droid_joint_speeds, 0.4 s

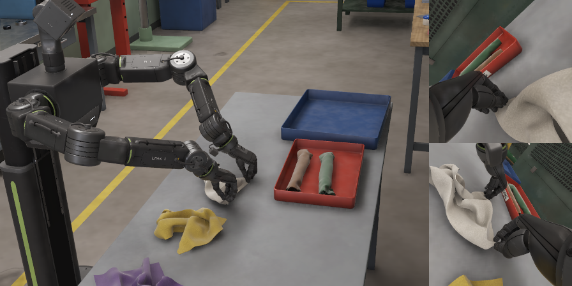R joints 94 32 -112 78 105 -32 -11, 624 -93 862, 3 3 -100, 64 77 4, 0, tips 13 38 102, 19 49 106, 4 44 104, -11 41 102, -24 43 92. L joints 94 18 -118 78 56 -57 90, 646 78 833, 3 1 -100, -98 -18 -4, 0, tips 11 -40 104, 17 -42 105, 4 -39 105, -11 -39 103, -23 -40 92. Torso joints 657. Base. Camera 1123 -1535 1757, -31 85 -43, 95 32 -5

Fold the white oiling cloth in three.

[0.00, -0.05, 0.00, -0.02, -0.03, 0.01, 0.05, 1.00, 0.002, 0.003, 0.001, 0.000, -0.003, -0.001, 0.000, 0.000, 0.000, 0.000, -0.002, 0.000, 0.000, 0.000, 0.000, 0.05, 0.05, 0.01, 0.14, -0.04, -0.03, 0.01, 0.98, -0.005, 0.056, 0.013, 0.004, -0.042, 0.010, -0.001, -0.025, 0.003, 0.000, -0.021, 0.000, 0.000, -0.017, 0.000, 0.000, 0.000, 0.000, 0.000]
